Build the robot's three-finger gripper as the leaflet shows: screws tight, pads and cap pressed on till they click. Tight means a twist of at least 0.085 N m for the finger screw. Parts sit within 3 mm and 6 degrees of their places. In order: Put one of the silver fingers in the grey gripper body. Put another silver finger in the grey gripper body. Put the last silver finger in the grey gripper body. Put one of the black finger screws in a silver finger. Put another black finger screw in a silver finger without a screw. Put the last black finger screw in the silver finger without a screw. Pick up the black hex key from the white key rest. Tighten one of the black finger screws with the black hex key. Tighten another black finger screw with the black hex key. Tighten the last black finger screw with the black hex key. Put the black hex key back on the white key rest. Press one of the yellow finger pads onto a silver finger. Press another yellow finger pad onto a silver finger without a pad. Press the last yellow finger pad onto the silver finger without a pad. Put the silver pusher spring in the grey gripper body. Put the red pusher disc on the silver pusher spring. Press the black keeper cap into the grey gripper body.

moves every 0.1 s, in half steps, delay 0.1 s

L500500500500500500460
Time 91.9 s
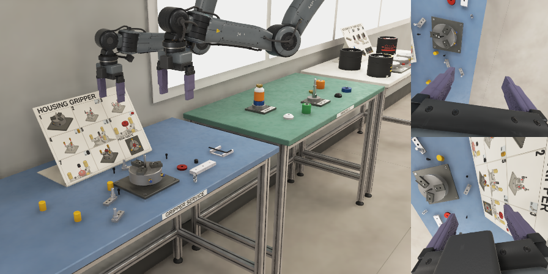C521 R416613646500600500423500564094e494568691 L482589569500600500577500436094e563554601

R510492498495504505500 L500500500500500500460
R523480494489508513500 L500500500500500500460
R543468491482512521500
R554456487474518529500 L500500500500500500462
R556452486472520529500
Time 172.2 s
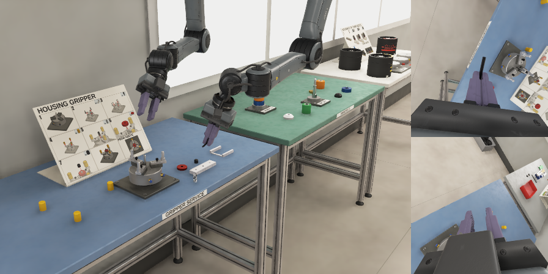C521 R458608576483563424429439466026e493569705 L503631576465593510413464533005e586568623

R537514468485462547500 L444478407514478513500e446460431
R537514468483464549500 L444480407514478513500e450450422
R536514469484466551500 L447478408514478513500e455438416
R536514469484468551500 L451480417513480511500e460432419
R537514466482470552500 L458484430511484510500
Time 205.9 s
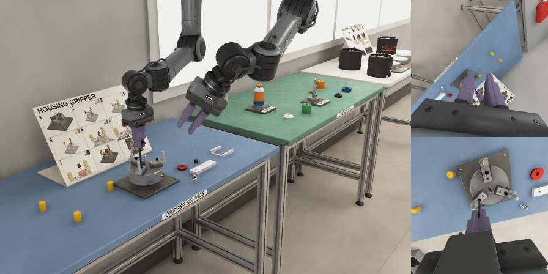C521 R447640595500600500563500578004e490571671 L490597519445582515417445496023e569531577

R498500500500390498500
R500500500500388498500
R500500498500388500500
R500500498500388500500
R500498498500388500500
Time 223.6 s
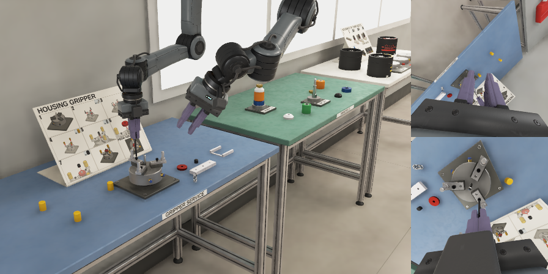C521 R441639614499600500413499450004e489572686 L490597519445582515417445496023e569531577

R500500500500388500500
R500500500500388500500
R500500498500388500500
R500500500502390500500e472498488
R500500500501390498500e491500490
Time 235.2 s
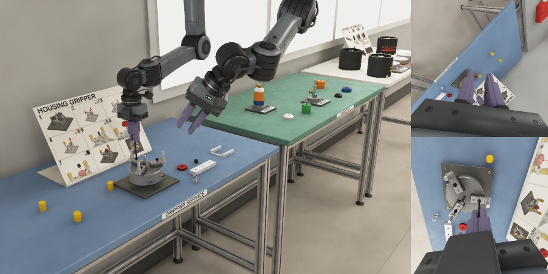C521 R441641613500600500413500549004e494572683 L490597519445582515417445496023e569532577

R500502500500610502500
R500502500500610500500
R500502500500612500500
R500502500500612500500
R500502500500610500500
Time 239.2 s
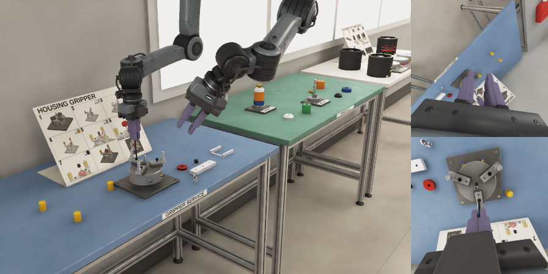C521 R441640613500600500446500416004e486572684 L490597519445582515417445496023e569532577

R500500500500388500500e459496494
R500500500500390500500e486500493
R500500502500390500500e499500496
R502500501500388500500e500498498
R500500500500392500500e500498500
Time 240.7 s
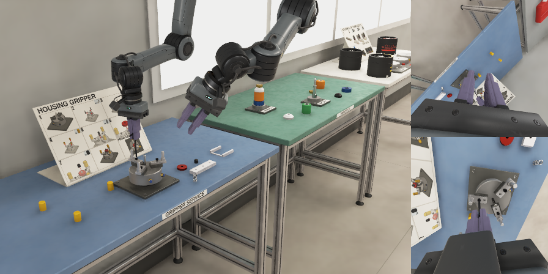C521 R441640613500600500593500464004e478571683 L490597519445582515417445496023e569532577

R500506500
R500506500
R500508500500504500500
R500506500500530500500
R500502500500560500500
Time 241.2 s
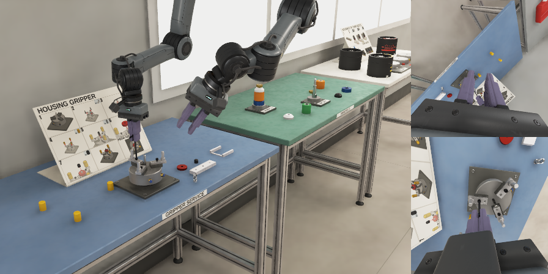C521 R441642613500600500591500459004e476571684 L490597519445582515417445496023e569532577

R500500500500586500500
R500502500500602500500
R500502500500608500500
R500502502500610500500
R502500501500610500500
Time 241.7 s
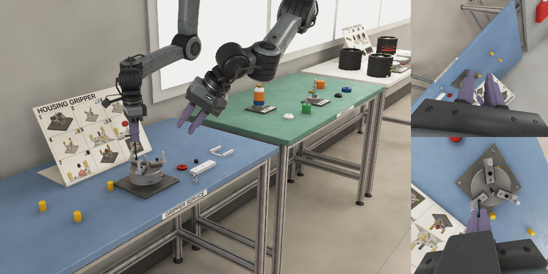C521 R441642613500600500525500403004e485572685 L490597519445582515417445496023e569531577

R502500501500610500500
R500502500500610500500
R500502500500610500500
R502502500500610500500
R502502501500610498500
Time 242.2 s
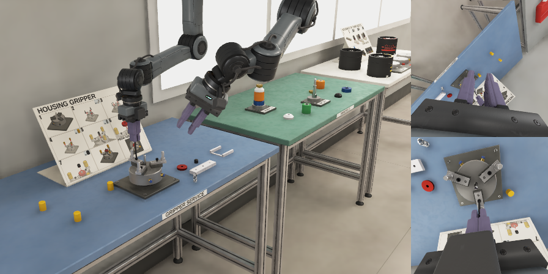C521 R441642613499600500428500431004e491572686 L490597519445582515417445496023e569531577

R502502501500610498500
R502502500500610500500
R502502500500610500500
R500502500500608498500
R502502500500608498500e511500477
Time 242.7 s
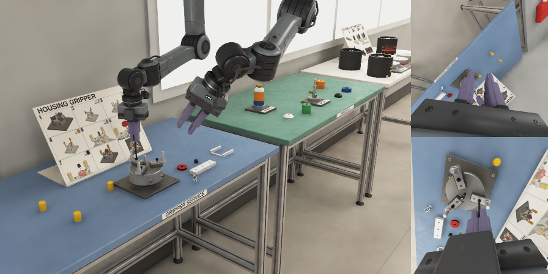C521 R441642613500600500404500529004e494572685 L490597519445582515417445496023e569532577

R502502500500610500500
R502502500500610500500
R500502500500610500500
R500502500500610500500
R500502500500610500500e510496456
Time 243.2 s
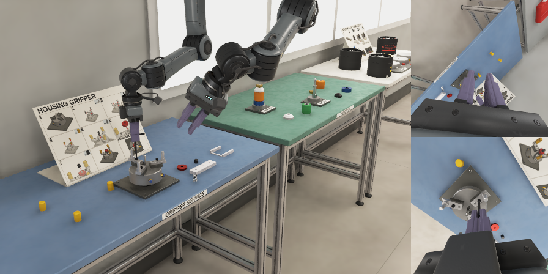C521 R441642613500600500478500598004e495572679 L490597519445582515417445496023e569531577

R500502498500608500500
R500502498500608500500
R500502500500610500500e514492457
R500502500500610500500e505496480
R500502500500610500500e502498491
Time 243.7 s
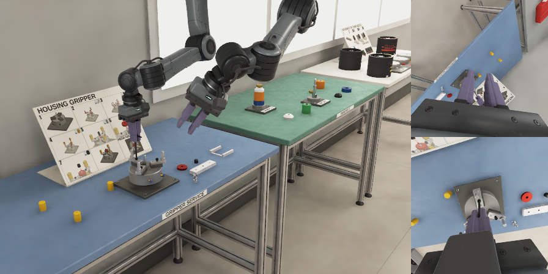C521 R441642613500600500574500567004e499571667 L490597519445582515417445496023e569531577

R500502500500610500500e501498498
R500502500502608500500e500498498
R500502500500606500500e498500499
R500502502500594500500e497502503
R500500502500574500500e495502503
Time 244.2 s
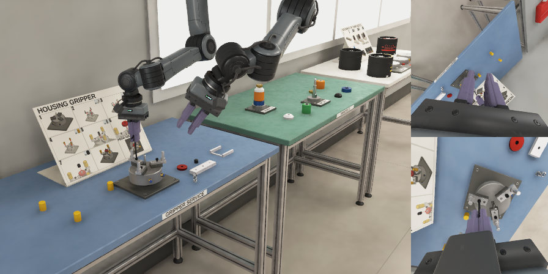C521 R441642613500600500596500472004e499570666 L490597519445582515417445496023e569531577

R500492500502542500500e488502509
R500486500502512500500e476504520
R500490500500484500500e479504524
R500496500500460498500
R500498500500428498500
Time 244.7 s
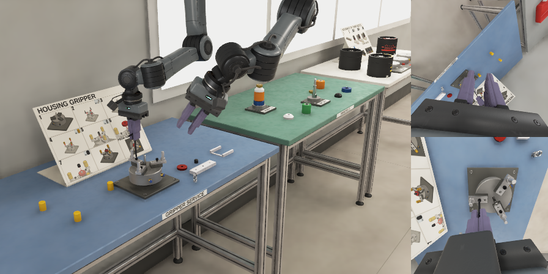C521 R441640613500600500590500456004e496571670 L490597519445582515417445496023e569531577

R498500500500402500500
R500500500498390500500
R502500500498388500500
R500500500498390500500
R500500500500390498500
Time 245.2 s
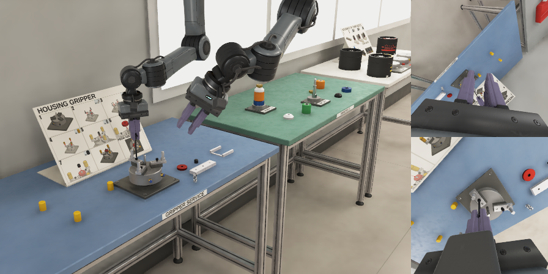C521 R441640613500600500592500539004e494572679 L490597519445582515417445496023e569531577

R500500502500388498500
R500498500498388500500
R500500500500388500500
R498500500500390500500
R498498500500390500500
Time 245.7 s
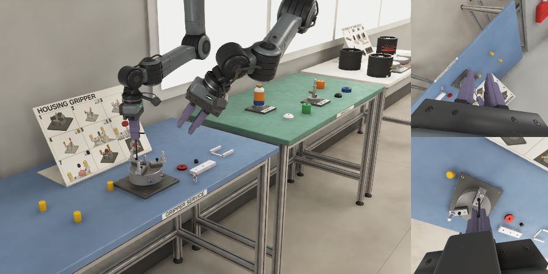C521 R441640613500600500500500600004e494572685 L490597519445582515417445496023e569531577

R500500500500388500500
R500500500500388498500
R500500500500390498500
R502500500500390500500
R500500500500388500500
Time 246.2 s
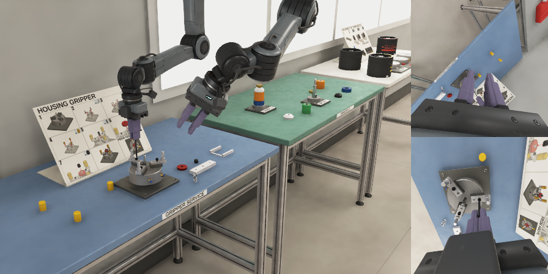C521 R441640613500600500412500548004e493572686 L490597519445582515417445496023e569531577

R498500499500388500500
R498500499500388500500
R500500500500388498500
R500500500500390498500
R502500500500390500500
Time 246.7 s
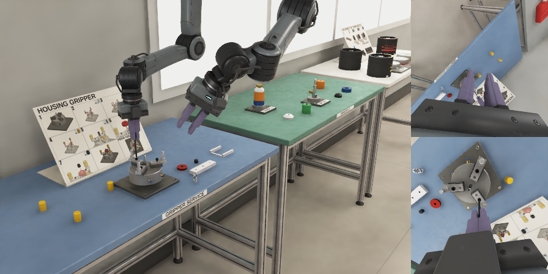C521 R441640613500600500416500445004e488572685 L490597519445582515417445496023e569531577

R500500500500388500500
R500500498500388500500
R500500498502388500500
R500500500502390500500e471496493
R500500500500390498500e495498497
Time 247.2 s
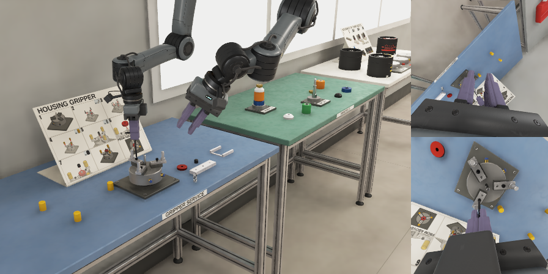C521 R441640613499600500498500400004e478571683 L490597519445582515417445496023e569531577

R504502501500390498500e502500500
R500500500500392500500e499500502
R498500500500414500500e500500502
R500500500500440500500e500500502
R502500500500468500500
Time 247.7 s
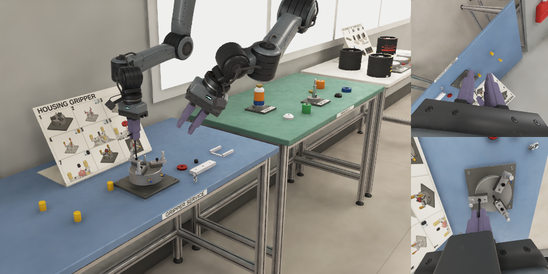C521 R441640613500600500582500442004e477571683 L490597519445582515417445496023e569531577

hold
R500500500500498500500
hold
hold
hold
R500502498
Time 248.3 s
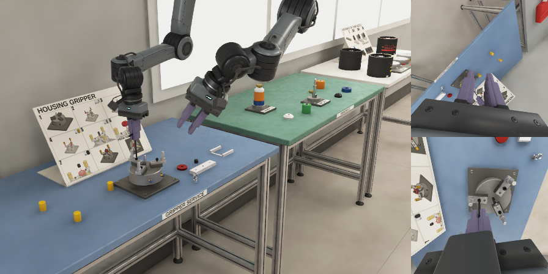C521 R441640613500600500589500455004e476571683 L490597519445582515417445496023e569531577

R500504498
R498504499
R498506500
R500508500500504500500
R500506500500530500500
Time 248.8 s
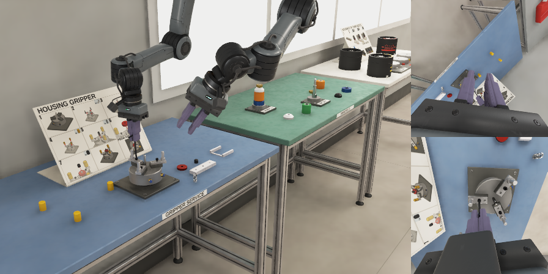C521 R441641613500600500589500455004e475571684 L490597519445582515417445496023e569531577

R500502500498560500500
R500500500498586500500
R500500500500606500500
R500500500500614500500
R500500500500614500500
